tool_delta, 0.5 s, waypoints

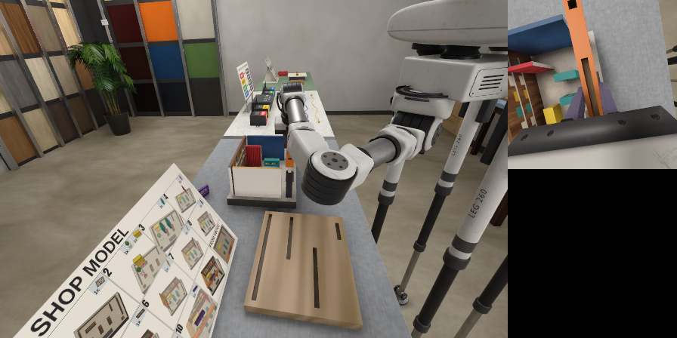R 121 374 838, 5 93 36, 99 0 -15, 26. Base. Camera 549, -2 49 87, 100 5 0

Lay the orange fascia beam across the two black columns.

R496500511500500500494 B500500500
